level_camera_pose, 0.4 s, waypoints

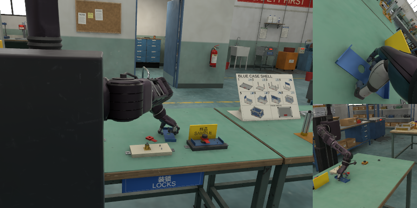R 88 503 1104, 0 100 0, 100 0 7, 35, tips 12 6 93, 12 72 94, 5 37 63, -8 33 56, -18 32 50. Base. Camera 504, 2 30 95, 100 -5 0
R522626526500600500600500507035t500500500i500500500m500500500r500500500l500500500 B500500500

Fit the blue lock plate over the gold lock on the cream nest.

R522626526500600500600500508028t500506498i500495498m500499500l501500499
